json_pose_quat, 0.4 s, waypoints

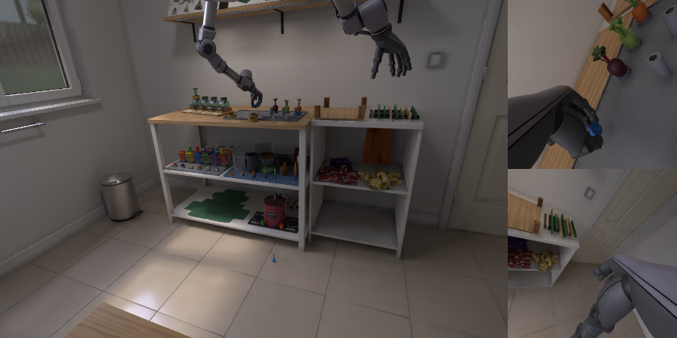R 354 -517 1130, 0 0 -100, 100 0 0, 96, tips 15 -12 123, 26 105 124, 5 106 125, -16 106 122, -40 102 103. L 302 428 918, -8 31 -95, -97 -24 1, 18, tips 14 -29 124, 22 -64 125, 5 -59 125, -12 -41 60, -27 -39 54. Base. Camera -536 -1229 1206, 40 84 -37, 89 -45 -6
{"right": {"position": [0.354, -0.517, 1.130], "rotation": [0.001, -0.707, -0.707, 0.000], "gripper": 0.096, "thumb": [0.015, -0.012, 0.123], "index": [0.026, 0.105, 0.124], "middle": [0.005, 0.106, 0.125], "ring": [-0.016, 0.106, 0.122], "little": [-0.040, 0.102, 0.103]}, "left": {"position": [0.302, 0.428, 0.918], "rotation": [0.098, -0.778, 0.607, 0.130], "gripper": 0.018, "thumb": [0.014, -0.029, 0.124], "index": [0.022, -0.064, 0.125], "middle": [0.005, -0.059, 0.125], "ring": [-0.012, -0.041, 0.060], "little": [-0.027, -0.039, 0.054]}, "base": [0.000, 0.000, 0.000]}

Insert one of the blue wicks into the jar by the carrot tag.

{"right": {"rotation": [0.000, -0.707, -0.707, 0.000]}, "left": {"position": [0.336, 0.482, 0.940], "rotation": [0.049, -0.702, 0.708, 0.052], "gripper": 0.002, "thumb": [0.016, -0.036, 0.122], "index": [0.022, -0.059, 0.124], "middle": [0.005, -0.057, 0.124], "ring": [-0.012, -0.042, 0.058], "little": [-0.027, -0.040, 0.053]}}
